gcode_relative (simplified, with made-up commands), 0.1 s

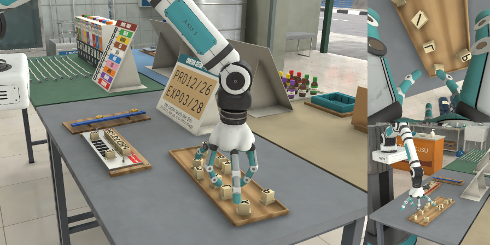R 597 -288 79, -1 1 -100, 29 -96 -1, 158, tips 0 -119 127, 112 -36 129, 15 21 147, -69 95 130, -25 -8 147. Base. Camera 197 -1053 530, 33 88 -34, 94 -34 0

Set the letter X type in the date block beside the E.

G91 G1 X6.6 Y-10.0 Z-3.0 A0.0 B0.1 C-1.2 S157.8
